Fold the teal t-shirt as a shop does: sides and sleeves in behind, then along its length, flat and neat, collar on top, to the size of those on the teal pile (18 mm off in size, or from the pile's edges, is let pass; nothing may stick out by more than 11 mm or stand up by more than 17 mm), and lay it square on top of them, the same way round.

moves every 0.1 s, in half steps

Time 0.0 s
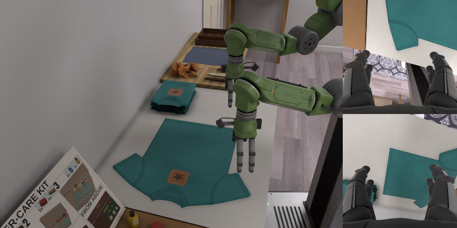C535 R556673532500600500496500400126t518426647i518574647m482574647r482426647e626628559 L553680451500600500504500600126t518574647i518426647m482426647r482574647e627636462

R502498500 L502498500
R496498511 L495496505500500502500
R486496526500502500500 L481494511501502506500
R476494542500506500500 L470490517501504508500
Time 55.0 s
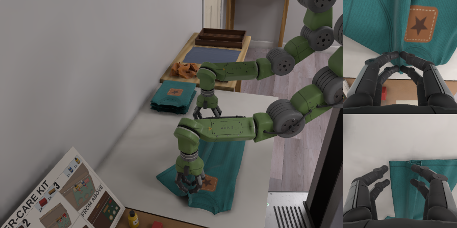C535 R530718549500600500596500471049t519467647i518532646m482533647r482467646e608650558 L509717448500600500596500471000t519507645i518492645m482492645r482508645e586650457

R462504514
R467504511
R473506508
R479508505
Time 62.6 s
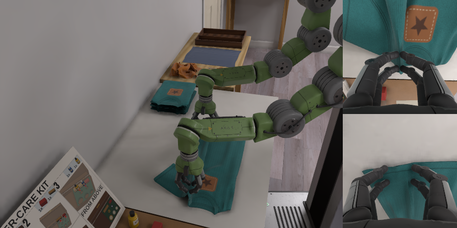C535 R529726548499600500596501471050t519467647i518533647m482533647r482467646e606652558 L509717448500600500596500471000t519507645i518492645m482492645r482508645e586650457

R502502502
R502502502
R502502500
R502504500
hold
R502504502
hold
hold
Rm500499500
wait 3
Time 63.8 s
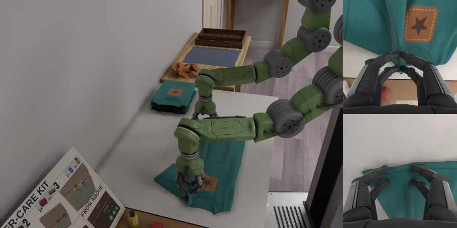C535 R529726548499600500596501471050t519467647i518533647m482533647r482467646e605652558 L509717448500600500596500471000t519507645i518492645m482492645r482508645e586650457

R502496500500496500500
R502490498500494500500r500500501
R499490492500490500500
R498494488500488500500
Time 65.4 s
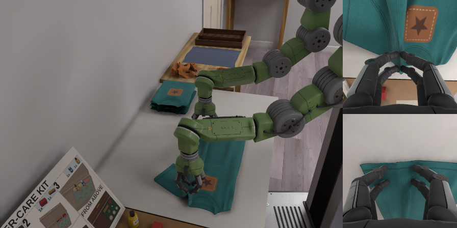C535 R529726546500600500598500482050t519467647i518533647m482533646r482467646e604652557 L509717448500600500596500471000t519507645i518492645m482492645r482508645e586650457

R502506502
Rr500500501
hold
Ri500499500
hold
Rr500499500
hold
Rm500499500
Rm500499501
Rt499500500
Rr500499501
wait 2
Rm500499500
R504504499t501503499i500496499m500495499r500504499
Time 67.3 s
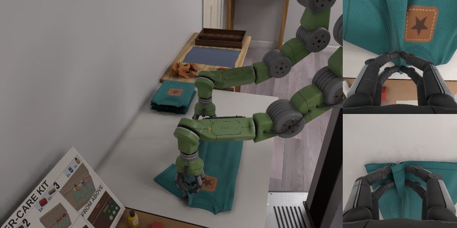C535 R529727546500600500598500482023t519479644i518518643m482517643r482483643e605652557 L509717448500600500596500471000t519507645i518492645m482492645r482508645e586650457

Rt500503501i500498501m500498501r500502501
R504502501t500500502i500501502m500501502r500498502
R504504501i500502502m500502502
Rt500500501
Rr500499501
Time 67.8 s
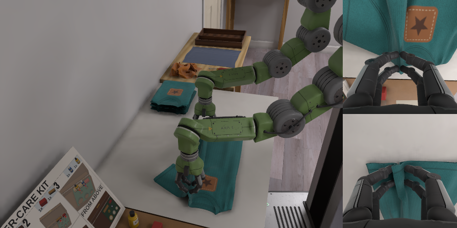C535 R529726546499600500598501482021t519481645i518518645m482517645r482483645e605652557 L509717448500600500596500471000t519507645i518492645m482492645r482508645e586650457

Ri500502501
Rm500502501r500498501
Rt500498501i500503501m500503501r500497501
R506508501t500494501i500507501m500507501r500493501
R506506501t500491501i500511501m500511501r500489501
Rt500490501i500511501m500511501r500489501
Rt500491501i500510501m500510501r500490501
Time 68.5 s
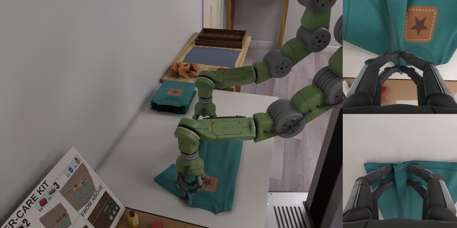C535 R529726546500600500598501482034t519474646i518525646m482525645r482475646e605652557 L509717448500600500596500471000t519507645i518492645m482492645r482508645e586650457

Rt500493500i500508501m500508501r500492501
Rt500495500i500507501m500507501r500493501
R504506501r500494501
R506506501t500500501i500501501m500501501r500500501
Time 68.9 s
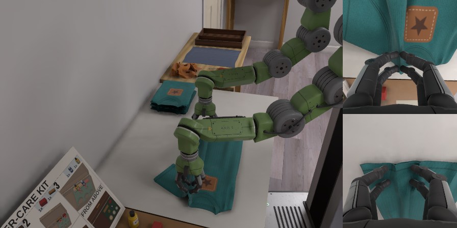C535 R529726545500600500598500482046t519468646i518531646m482530646r482469646e605652557 L509717448500600500596500471000t519507645i518492645m482492645r482508645e585650457

Rt500508499i500488498m500489498r500512498
Rt500520495i500472492m500472492r500529491
R506506501t500531488i500458481m500458481r500543480
Rt500526490i500466484m500466484r500534484
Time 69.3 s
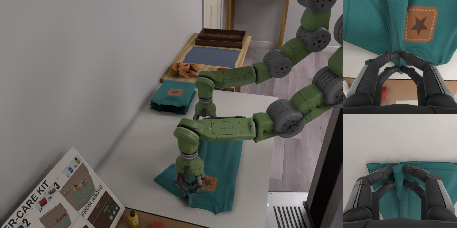C535 R530727546500600500598500482004t519487642i518507639m482509640r482492640e605652557 L509717448500600500596500471000t519507645i518492645m482492645r482508645e586650457

R502500500t500512497i500485495m500483494r500517494
Rt500508499i500490498m500487496r500513496
Rt500498502i500503503m500499502r500500502
Rt500488503i500516505m500513504r500486504
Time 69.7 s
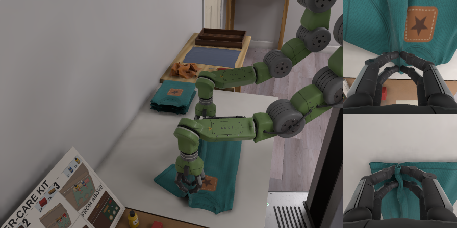C535 R530727545500600500598500482002t519488643i518506641m482509642r482491642e605652557 L509717448500600500596500471000t519507645i518492645m482492645r482508645e586650457

R502502502t500485503i500520505m500517504r500482504
Rt500484504i500519505m500519504r500481504
R504504501t500488503i500514503m500516503r500484503
Rt500492502i500511502m500513502r500488502
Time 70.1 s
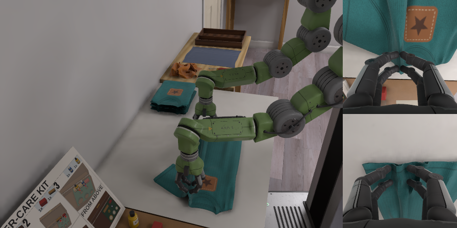C535 R529726545500600500598500482035t519473647i518524646m482525646r482474646e605652557 L509717448500600500596500471000t519507645i518492645m482492645r482508645e586650457

Ri500509501
Rt499500500i500501500m500502500r500499500
Rt500509498i500488498m500488498r500512498
R506508501t500521494i500472491m500471491r500529491
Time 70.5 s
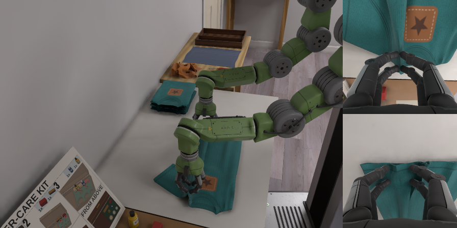C535 R529726545500600500598500482039t518471647i518527646m482529646r482471646e605652557 L509717448500600500596500471000t519507645i518492645m482492645r482508645e585650457

Rt500531487i500458480m500457480r500543480
Rt500528487i500463480m500462480r500538480
Rt500515494i500481491m500479490r500521490
R504500499t500512496i500485494m500483493r500517493
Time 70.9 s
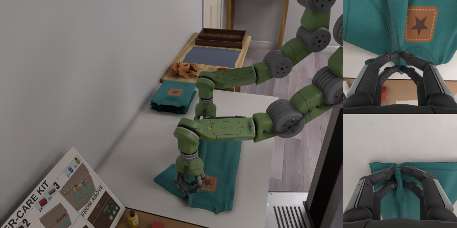C535 R530727545500600500598500482001t518489642i518506640m482508640r482491641e605652557 L509717448500600500596500471000t519507645i518492645m482492645r482508645e586650457

R504502499t500502501i500498501m500496500r500505500
R504504501t500491503i500512505m500510504r500491504
Rt500488504i500517506m500514505r500486505
Rt500486504i500519505m500516505r500484504
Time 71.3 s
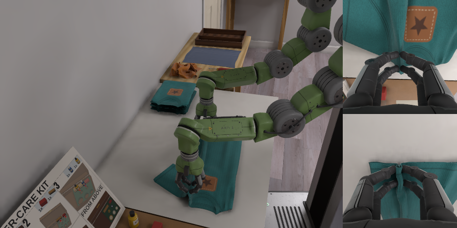C535 R530727545500600500598501482011t518485644i518512644m482514644r482487644e606652557 L509717448500600500596500471000t519507645i518492645m482492645r482508645e586650457

Rt500488504i500517504m500515504r500485504
Rt500491502i500514502m500512502r500488502
R504510501i500511502m500510502
R506508501t500496501r500494501
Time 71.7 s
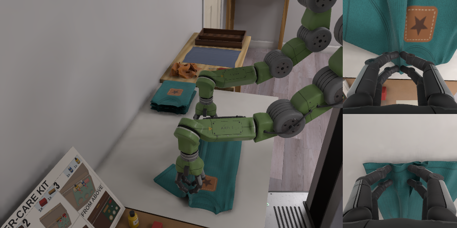C535 R530726545499600500598501482036t518474647i518526646m482525646r482474647e605652557 L509717448500600500596500471000t519507645i518492645m482492645r482508645e585650457

Rt500501500i500501500m500500501r500501500
Rt500516495i500480494m500480494r500521494
R506508501t500528488i500462483m500462483r500538483
R506506501t500535482i500453473m500453472r500547472
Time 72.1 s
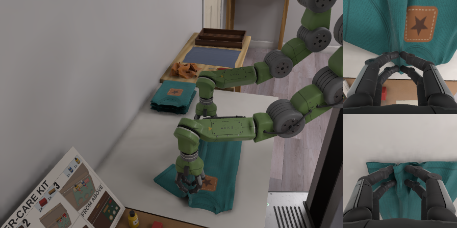C535 R530727545500600500598500482008t518487643i518511642m482510642r482490642e606652557 L509717448500600500596500471000t519507645i518492645m482492645r482508645e585650457

Rt500522489i500470483m500471483r500529483
R502500502t500513496i500482493m500480491r500521491
R502502502t500507499i500490497m500488496r500512496
Rt500503500i500496500m500494499r500507499
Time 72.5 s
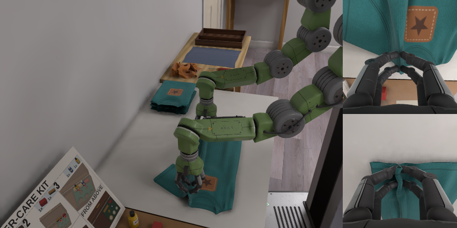C535 R530727545500600500598500482001t518491643i518507642m482509642r482491642e606652557 L509717448500600500596500471000t519507645i518492645m482492645r482508645e586650457

R502504502t500501501i500498501m500496500r500504500
R502506502t500500501i500500502m500499501r500501501
Rt500499501i500502502m500500501r500500501
Rt500498501m500501501r500499501
R504506501i500503501m500501501r500498501
Rt500497502i500504502m500502502
R506506501t500494502i500506502m500505502r500494502
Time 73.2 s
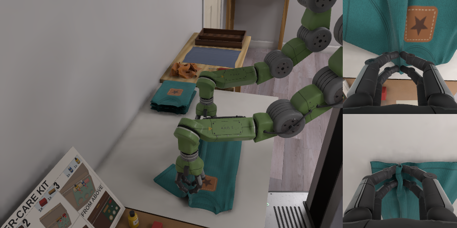C535 R530727545500600500598500482004t518490644i518510644m482510644r482490644e606652557 L509717448500600500596500471000t519507645i518492645m482492645r482508645e585650457

Rt500491502i500509502m500509502r500491502
Rt500491502i500509502m500509502r500491502
R504506501t500492502i500509502m500509502r500492502
Rt500494502i500508502m500508502r500493502
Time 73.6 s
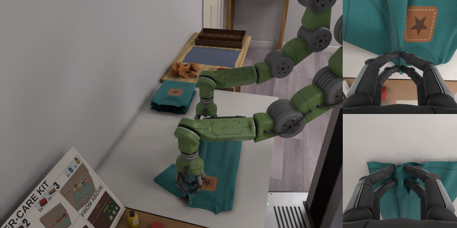C535 R530726545500600500598501482019t518482646i518517645m482517646r482483646e606652557 L509717448500600500596500471000t519507645i518492645m482492645r482508645e585650457

Rt500495502i500507502m500507502r500494502
hold
R506508501t500502499i500497499m500497499r500504499
R508506501t500510497i500487496m500486496r500514496
Rt500516494i500478491m500478491r500523491
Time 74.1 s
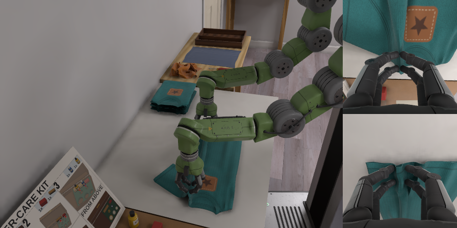C535 R531726545500600500598500482017t518483646i518517645m482516645r482484645e606652557 L509717448500600500596500471000t519507645i518492645m482492645r482508645e585650457

Rt500516494i500478491m500478491r500522490
Rt500508497i500488496m500488495r500512495
R502502500t500503499i500495499m500493498r500507497
R504504499t500502500i500497500m500494499r500506499
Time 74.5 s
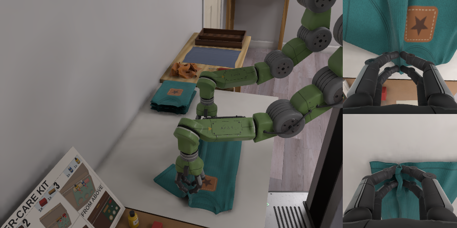C535 R531727545500600500598500482001t518490643i518507643m482509643r482491643e606652557 L509717448500600500596500471000t519507645i518492645m482492645r482508645e586650457

Rt500499501i500502502m500500501r500500501
Rt500495502i500507503m500505502r500495502
Rt500495502i500507503m500506502r500495502
R504506501t500496503m500505503r500495503
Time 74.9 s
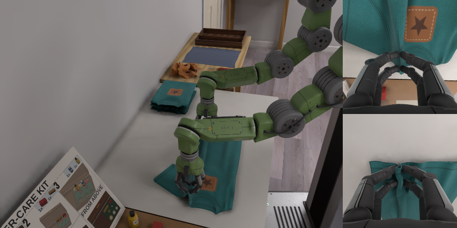C535 R531727545500600500598500482006t518488645i518511644m482511645r482489645e607652557 L509717448500600500596500471000t519507645i518492645m482492645r482508645e585650457

Rt500497502i500503502m500503502r500497502
R506506501t500502500i500496499m500496499r500504499
Rt500506498i500489496m500489496r500511496
R504506501t500505498i500492497m500492497r500508497
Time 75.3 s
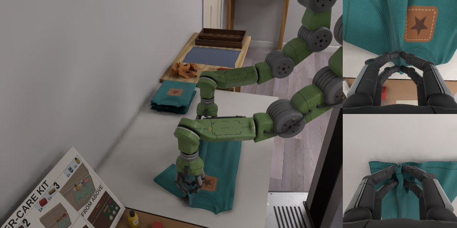C535 R531727545500600500598500482003t518489645i518509644m482510645r482490645e607653557 L509717448500600500596500471000t519507645i518492645m482492645r482508645e585650457

R504504501t500501500i500497500m500497499r500504499
R506504501t500503499i500495499m500494498r500507498
Rt500504499i500494498m500493498
R506506501
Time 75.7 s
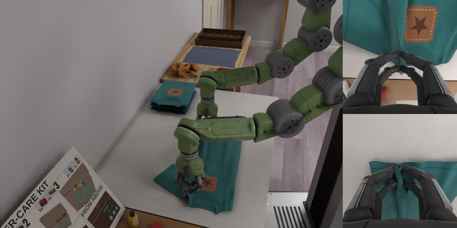C535 R531726545499600500598501482001t518490645i518507644m482509645r482491645e607653557 L509717448500600500596500471000t519507645i518492645m482492645r482508645e586650457

Rt500503499i500496498m500494498r500506498
Rt500508497i500489495m500488495r500513494
R506506501t500512495i500484492m500482492r500518491
Ri500483492r500519491
R506504501
Rt500519490i500473484m500472484r500529483
R506506499t500522488i500470481m500469481r500532480
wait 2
R506504501t500528482i500462472m500462472r500540471
Rt500529481i500461470m500460470r500541469
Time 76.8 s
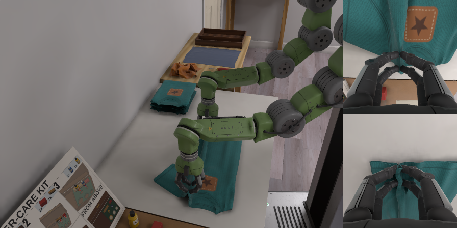C535 R532727545500600500598500482000t518491645i518507644m482508644r482491645e608653557 L509717448500600500596500471000t519507645i518492645m482492645r482508645e586650457

R506506501i500460469m500460469r500542468
Rt500529481
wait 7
R506498501
R509490503500502498500
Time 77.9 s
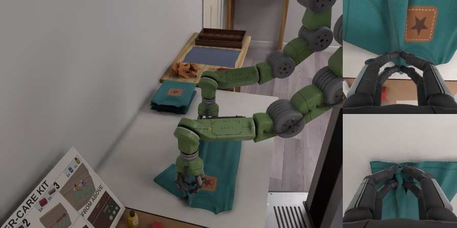C535 R533726545500600500598500481000t518491645i518507644m482508644r482491645e608653557 L509717448500600500596500471000t519507645i518492645m482492645r482508645e586650457

R509482505498504500500 L502496502
R509476505498506500500 L504496501
R513474504500506500500 L506494501
R515474504500504500500 L506492499
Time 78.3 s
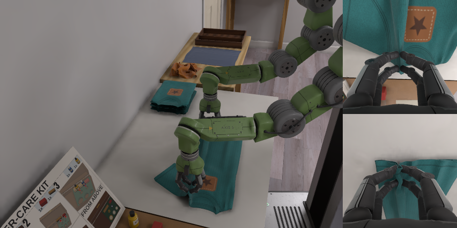C535 R535721545500600500597500477000t518491645i518507644m482508644r482491645e611652558 L510716448500600500596500471000t519507645i518492645m482492645r482508645e586650457

R518474501500504498500 L506492499
R518472501 L508490499
R520472499500504500500 L512486498
R524474498500504500500 L516482496
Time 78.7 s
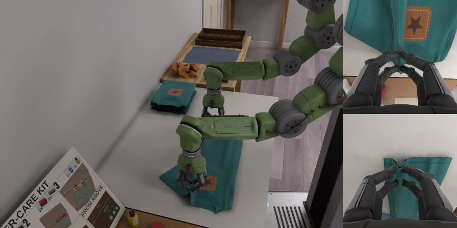C535 R539715545500600499597500475000t518491645i518507644m482508644r482491645e614651558 L511714447500600500596500471000t519507645i518492645m482492645r482508645e588651457

R526476500500504500500 L519476495
R526476498 L521474495
R526478496500502500500 L521474495
R526480496500504498500 L521476493
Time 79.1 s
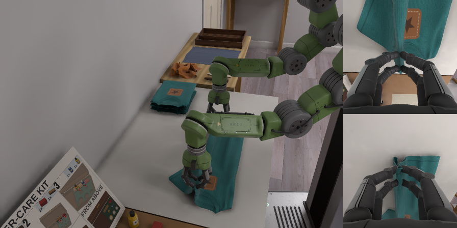C535 R544710545500600499596500473000t518491645i518507644m482508644r482491645e620650559 L516708446500600500596500471000t519507645i518492645m482492645r482508645e591651457

R524484496 L519478493500500500500
R520488497502502500500 L517480495
R512492498
L504496499
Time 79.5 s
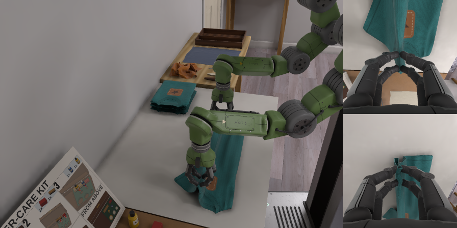C535 R547708544500600500596500471000t518491645i518507644m482508644r482491645e623650559 L518705445500600500596500471000t519507645i518492645m482492645r482508645e594651457

hold
hold
hold
hold
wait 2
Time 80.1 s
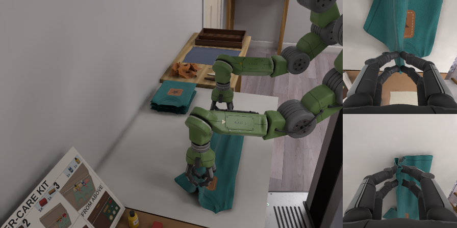C535 R547708544500600500596500471000t518491645i518507644m482508644r482491645e623650559 L518705445500600500596500471000t519507645i518492645m482492645r482508645e594651457

hold
hold
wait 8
R508492501 L508492499
R514486498 L514484496
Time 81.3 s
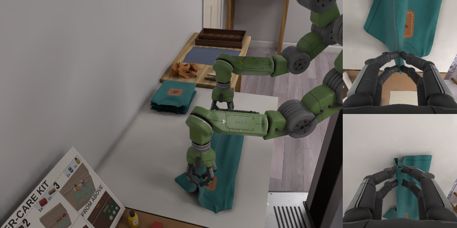C535 R548707544500600500596500471000t518491645i518507644m482508644r482491645e623650559 L519704445500600500596500471000t519507645i518492645m482492645r482508645e594651457

R518482497 L519480495
R519480495 L521478495
R519478495 L523474494
R521476495 L523472492
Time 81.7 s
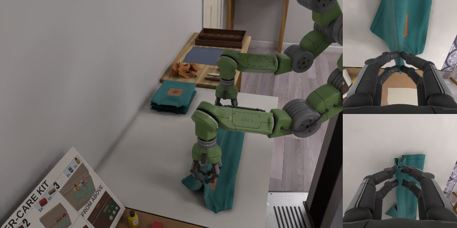C535 R552703543500600500596500471000t518491645i518507644m482508644r482491645e626648560 L523699444500600500596500471000t519507645i518492645m482492645r482508645e598650457

R521474495 L523472492
R523474494 L525472492
R525472494 L527470492
R525472494 L527468494
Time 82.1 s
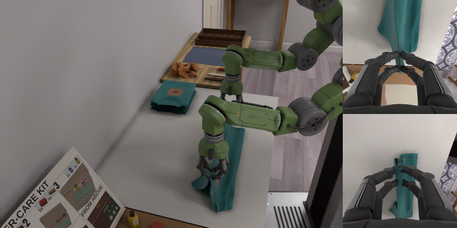C535 R557697541500600500596500471000t518491645i518507644m482508644r482491645e630646561 L529693442500600500596500471000t519507645i518492645m482492645r482508645e602649457

R525472494 L527468494
R523474494 L525470492
R523474494 L523472492
R521476495 L523474492
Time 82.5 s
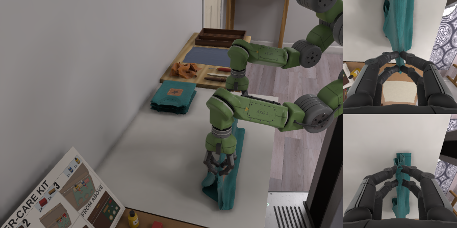C535 R562691540500600500596500471000t518491645i518507644m482508644r482491645e634644562 L534686440500600500596500471000t519507645i518492645m482492645r482508645e605646457

R519478495498500500500 L523476494
R519478495 L521476495
R518480497 L517478495
R514486498 L514484496
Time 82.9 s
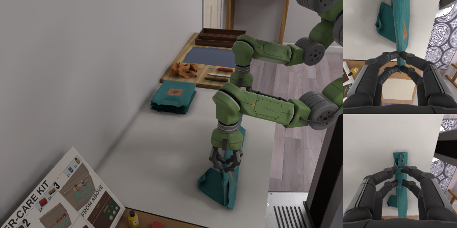C535 R565687539500600499596500471000t518491645i518507644m482508644r482491645e637642563 L538682439500600500596500471000t519507645i518492645m482492645r482508645e609644457

R508492499 L508490499500502500500
L504496499
hold
hold
